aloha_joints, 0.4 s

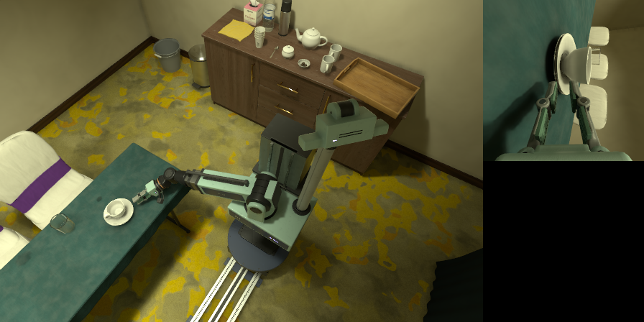R joints 77 74 32 7 76 -46 3, 343 -570 800, 82 -45 -36, 27 -25 93, 20. Torso joints 529. Base. Camera 577 235 2180, -45 -29 -84, -54 84 0
[1.345, 1.292, 0.032, 0.007, 1.324, -0.801, 0.053, 0.20, 0.529, 0.000, 0.000, 0.000]

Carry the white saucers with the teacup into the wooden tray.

[1.343, 1.265, 0.034, 0.008, 1.374, -0.789, -0.089, 0.20, 0.529, 0.000, 0.000, 0.000]
